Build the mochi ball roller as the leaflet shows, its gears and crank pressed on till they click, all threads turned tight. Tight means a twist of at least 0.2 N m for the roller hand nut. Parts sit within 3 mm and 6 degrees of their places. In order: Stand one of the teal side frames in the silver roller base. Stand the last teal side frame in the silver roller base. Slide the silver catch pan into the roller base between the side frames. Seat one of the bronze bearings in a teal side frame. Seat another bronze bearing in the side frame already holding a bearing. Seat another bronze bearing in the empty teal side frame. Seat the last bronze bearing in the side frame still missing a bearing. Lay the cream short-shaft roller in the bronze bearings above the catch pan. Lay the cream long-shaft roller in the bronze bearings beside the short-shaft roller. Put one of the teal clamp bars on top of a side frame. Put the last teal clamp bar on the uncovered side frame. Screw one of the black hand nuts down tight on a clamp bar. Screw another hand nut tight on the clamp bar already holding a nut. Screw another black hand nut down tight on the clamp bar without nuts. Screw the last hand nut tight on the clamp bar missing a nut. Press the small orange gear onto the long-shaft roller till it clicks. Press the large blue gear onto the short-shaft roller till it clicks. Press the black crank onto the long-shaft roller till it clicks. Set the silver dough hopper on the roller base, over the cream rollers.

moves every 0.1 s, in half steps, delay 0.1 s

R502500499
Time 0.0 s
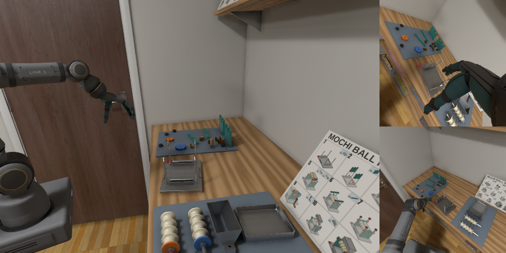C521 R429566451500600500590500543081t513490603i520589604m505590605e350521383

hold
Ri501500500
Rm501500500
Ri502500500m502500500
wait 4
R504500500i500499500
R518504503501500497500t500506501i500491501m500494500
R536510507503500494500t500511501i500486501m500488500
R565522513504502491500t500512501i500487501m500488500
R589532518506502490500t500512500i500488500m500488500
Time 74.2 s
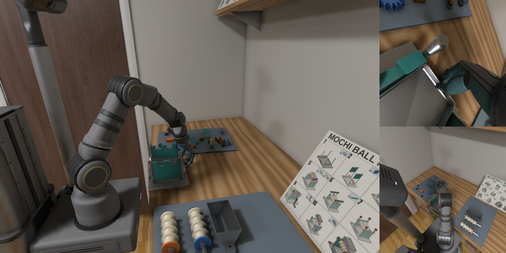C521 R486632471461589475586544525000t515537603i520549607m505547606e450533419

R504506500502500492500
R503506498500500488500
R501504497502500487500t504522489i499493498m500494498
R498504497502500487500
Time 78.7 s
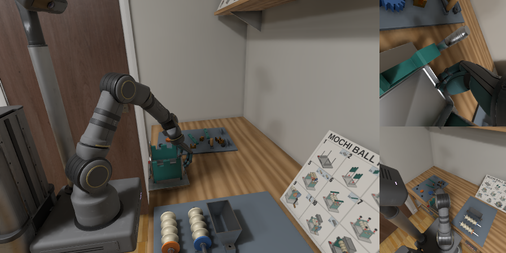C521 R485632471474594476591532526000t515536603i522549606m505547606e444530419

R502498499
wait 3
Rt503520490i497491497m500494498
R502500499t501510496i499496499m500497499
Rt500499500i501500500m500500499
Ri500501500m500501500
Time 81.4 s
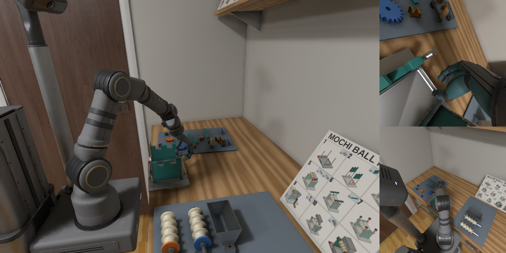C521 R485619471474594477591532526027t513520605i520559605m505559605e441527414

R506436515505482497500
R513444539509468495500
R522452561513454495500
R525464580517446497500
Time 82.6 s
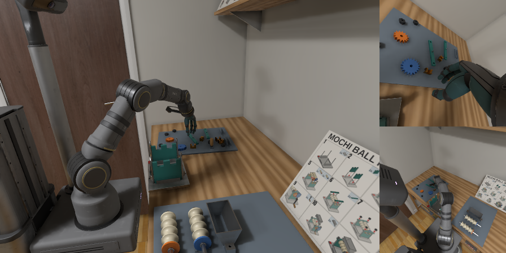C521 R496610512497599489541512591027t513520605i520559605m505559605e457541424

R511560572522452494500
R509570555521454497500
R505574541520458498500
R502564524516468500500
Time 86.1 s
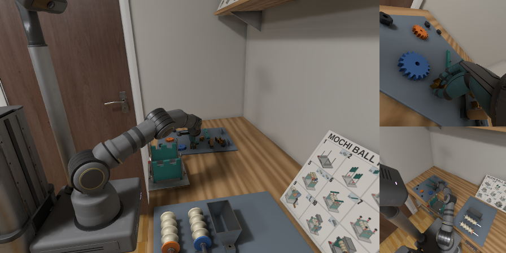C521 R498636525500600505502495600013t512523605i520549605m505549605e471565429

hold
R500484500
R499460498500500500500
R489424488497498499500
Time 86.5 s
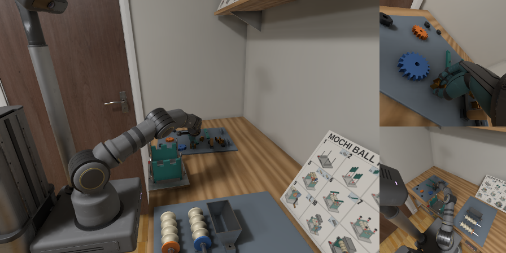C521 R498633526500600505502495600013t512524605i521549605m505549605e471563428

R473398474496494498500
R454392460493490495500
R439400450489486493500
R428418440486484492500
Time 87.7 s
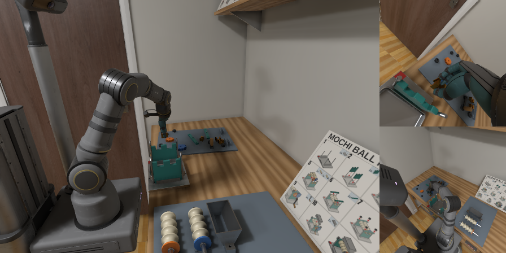C521 R461605492506598482485519597013t512524605i521549605m505549605e447526405

R467524459490498503500t504520494i498492497m500492496
R485516478494498501500
hold
R500500496
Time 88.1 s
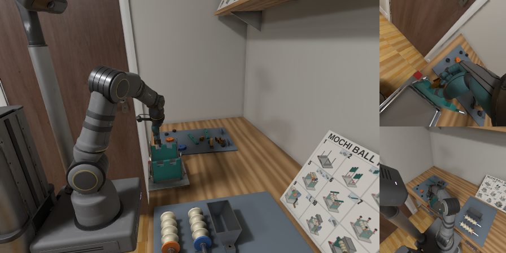C521 R457609487505597478484523596013t513524605i521549605m506549605e444525403

hold
hold
R502498499498498501500
R503496498495496499500
R502498496
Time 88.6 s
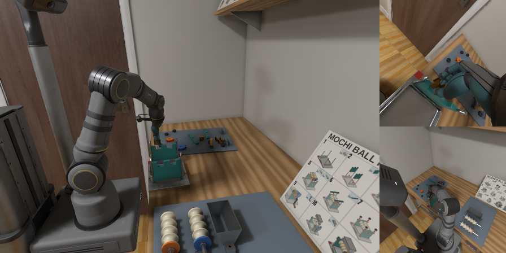C521 R457608487505597477482524595013t513524605i521549605m506549605e444525403

R501500497
R501504497
R502506499
R501508497
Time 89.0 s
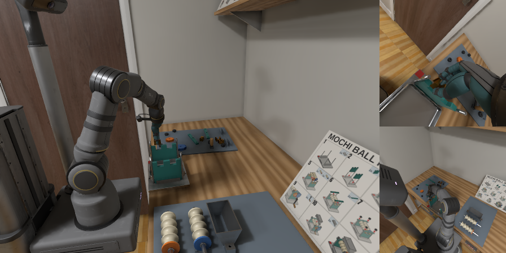C521 R457609486506597475482525595013t513524605i521550605m506549605e445525404

R502504496
R501502495
R503500494t501519494i498491497
R500500493508498502500
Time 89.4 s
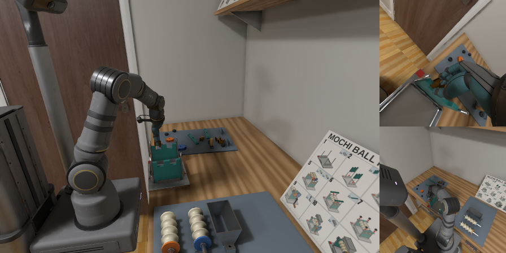C521 R457610486506597475482525595013t513524605i521550605m506549605e445525404

R502500492521498504500e502496471
R504500491532500507500
R506502490536500507500
R504504491534500506500
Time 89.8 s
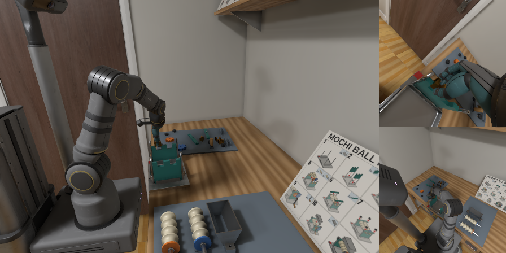C521 R457610485503600491481509598013t512524605i520550605m506550605e445524397

R501504495524500505500
R500502496513500502500
R499502498505500501500
hold
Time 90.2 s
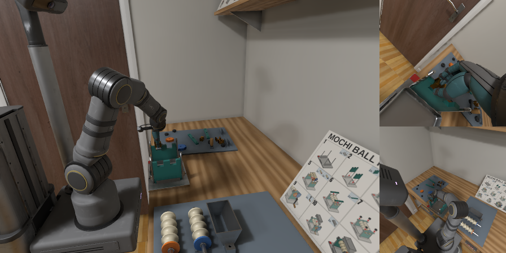C521 R457611485502600502481498598013t512524605i520549605m506550605e448525393

R502502499
R503504498
R502508499
R499510498
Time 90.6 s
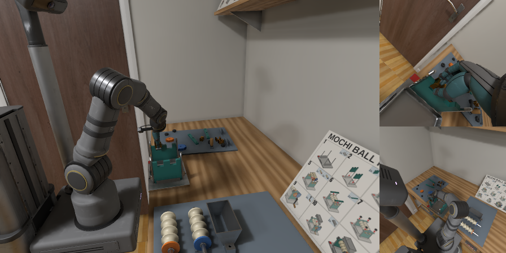C521 R457612485502600503481498598013t512524605i520549605m506550605e449526393

R499512498
R502512499
R502512499
R502510499
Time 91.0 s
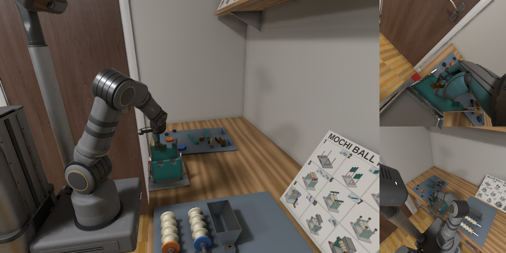C521 R457614485501600503481498598013t512524605i520549605m506550605e451526394

Rt503519494m499492497
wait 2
Rt501510497i499495498m500496498
Rt499500500i500499500m501500500
Rt500499500i500501500m500501500
Rt500499500i500502500m500502500
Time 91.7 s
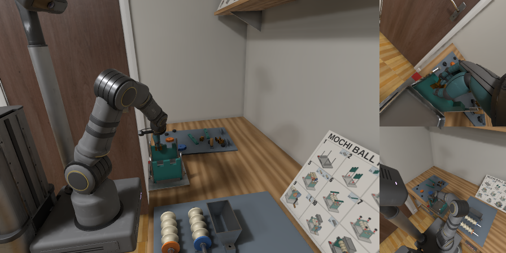C521 R457615485501600503481498598016t512522605i521550606m506551605e451527394

Rt500499500i500503500m500502500
Rt500498500i500503500m500503500
Rt501495500i500507500m500506500
Rt501497500
Rt501500500
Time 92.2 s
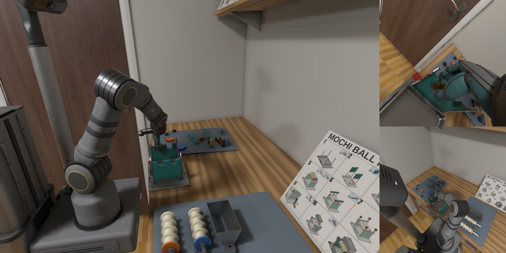C521 R457615485502600503481498598024t512519605i521556605m506555605e451527394

Rm499502500
hold
hold
R501482497m500501500
R502462499500502500500
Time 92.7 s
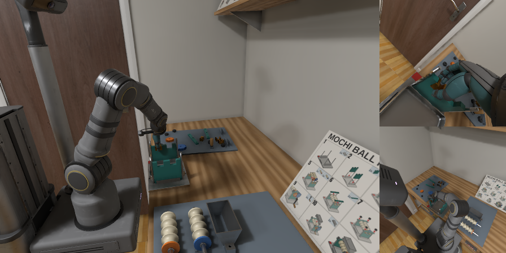C521 R457615485501600503481498598026t513520605i521558605m505558605e451526394

R515440503497514499500
R531428505496528500500
R553430504492540502500
R572438500490544503500
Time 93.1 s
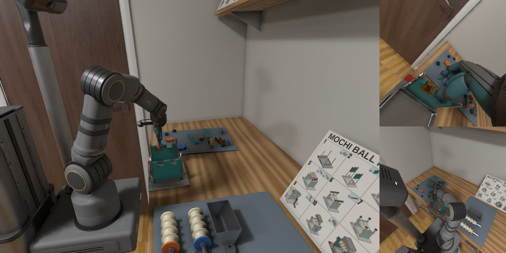C521 R462603486502600500495500600026t513520605i521558605m505559605e440522394

R587452494490548503500i499501500
R594464487490550503500
R598478478492552502500
R600490470496554500500
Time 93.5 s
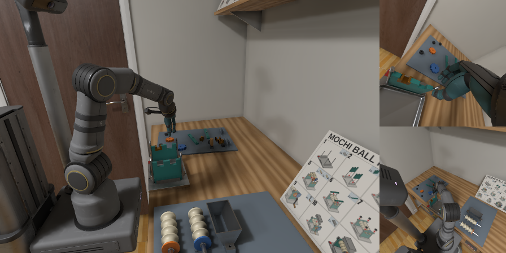C521 R478596484498600494526507596027t513520605i520559605m505559605e438522397

R598508462502556496500
R592522459508556493500
R578534460509552492500
R569542463508548491500
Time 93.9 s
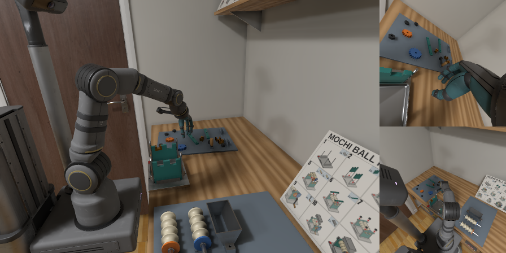C521 R495599477499600497557503582027t513520605i520559605m505559605e439522397

R560542468508542491500
R555534475507534492500
R546520480505526493500
R538508485501518495500
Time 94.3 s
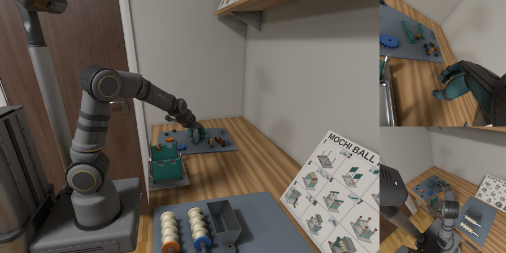C521 R505605472503600501575497567027t513520605i520559605m505559605e441523399

R525500490501510497500
hold
hold
hold
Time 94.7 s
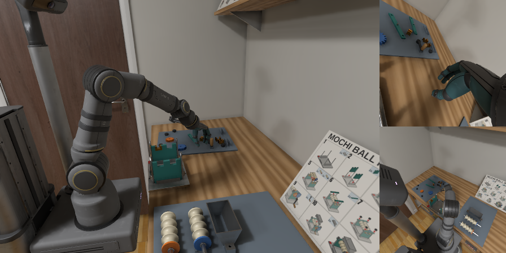C521 R508605471504600501577496563027t513520605i520559605m505559605e441523400

hold
B500502500
B498509500
B495520500
B493531500
B491540501
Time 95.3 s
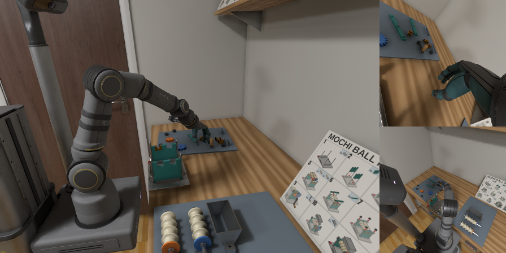C521 R506605476504600501577496563027t513520605i520559605m505559605e438523407

B490547501
B488554500
B487560500
B486565501
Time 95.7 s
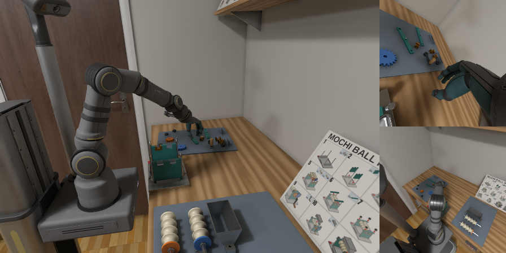C521 R499605497504600501577496563027t513520605i520559605m505559605e431523429

B485567501
B485567500
B485565500
B486562501
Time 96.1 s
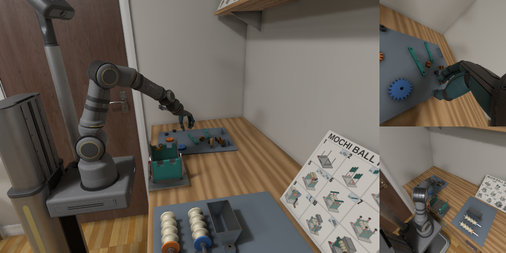C521 R489605525505600501577496564027t513520605i520559605m505559605e421523457

B487558501
B489551500
B490543500
B492535500
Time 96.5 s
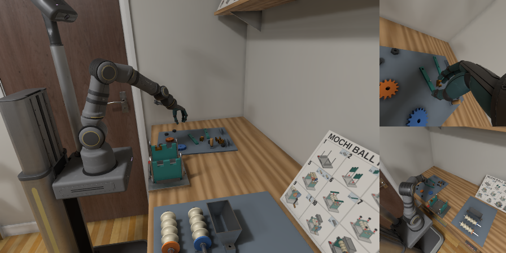C521 R480605548505600501577496564027t513520605i520559605m505559605e413523478

B495525500
B497514501
hold
hold
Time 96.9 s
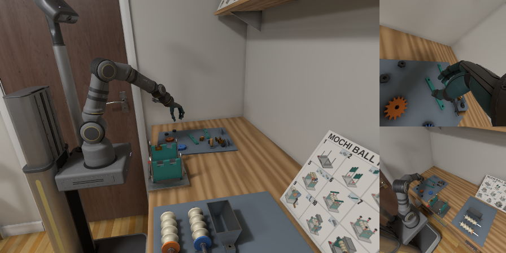C521 R477605557505600501577496564027t513520605i520559605m505559605e410523485

hold
hold
hold
hold
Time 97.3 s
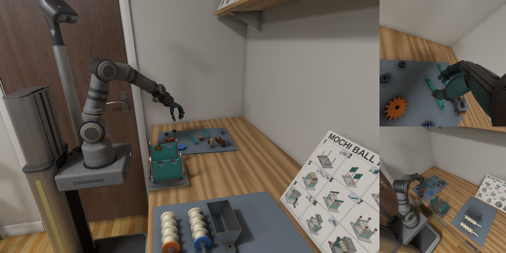C521 R477605556505600501577496564027t513520605i520559605m505559605e410523485

R515490503500512500500
R531482505500524500500
R553484508500538500500
R571494503500548500500
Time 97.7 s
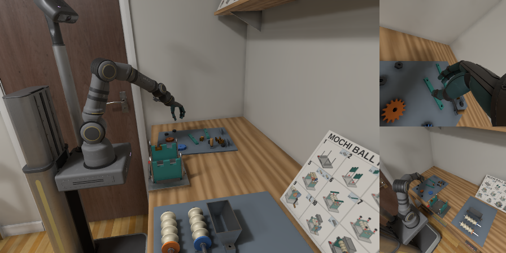C521 R480603557504600501582496557027t513520605i520559605m505559605e412524487

R581510497500556500500
R584524486502560499500
R581538476502562499500
R575548470501562497500
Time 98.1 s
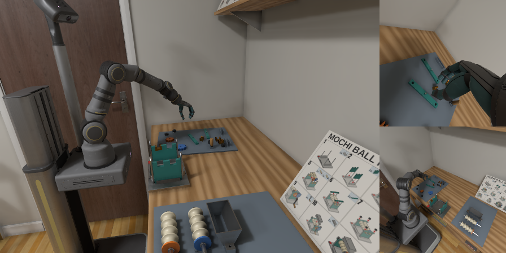C521 R494606556504600499597497525027t513520605i520559605m505559605e420530495

R569556467501562497500
R562560467501562497500
R555568471502560496500
R545572478502556496500
